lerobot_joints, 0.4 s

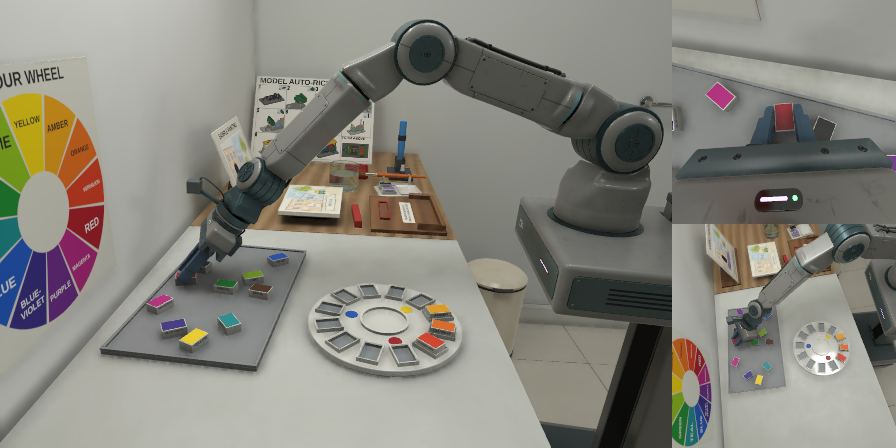R joints -11 65 -1 72 64 8 108, 810 165 31, 60 22 -77, 36 -93 2, 25. Torso joints 536. Base. Camera 421 924 463, 13 -92 -37, -99 -16 4
{"j1.pos": -11.1, "j2.pos": 64.9, "j3.pos": -0.8, "j4.pos": 72.2, "j5.pos": 63.6, "j6.pos": 7.5, "j7.pos": 108.3, "grip.pos": 22, "t1.pos": 535.9, "forward.pos": 0.0, "left.pos": 0.0, "turn_left.pos": 0.0}

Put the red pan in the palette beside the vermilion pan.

{"j1.pos": -10.7, "j2.pos": 61.4, "j3.pos": -0.2, "j4.pos": 75.5, "j5.pos": 62.9, "j6.pos": 8.5, "j7.pos": 106.9, "grip.pos": 18, "t1.pos": 536.0, "forward.pos": 0.0, "left.pos": 0.0, "turn_left.pos": 0.0}
